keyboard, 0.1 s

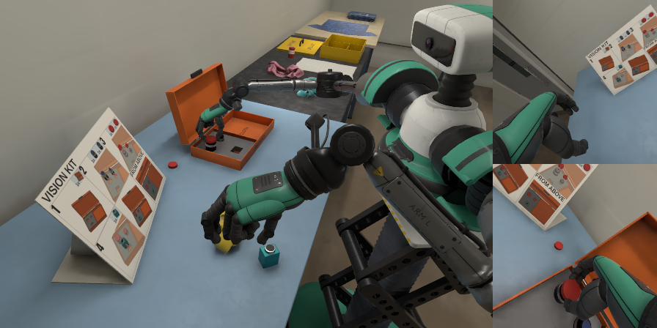R -97 627 1064, 0 100 0, -99 0 -12, 35, tips 14 20 124, 25 69 125, 6 70 125, -10 43 56, -22 41 51. L 14 377 348, -14 99 -1, 99 14 4, 56, tips 15 -11 124, 24 -82 125, 6 -83 125, -10 -40 66, -21 -39 60. Base. Camera 1555, 4 57 82, 100 -6 0

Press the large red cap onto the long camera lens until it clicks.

R> f2 x15 L> x1
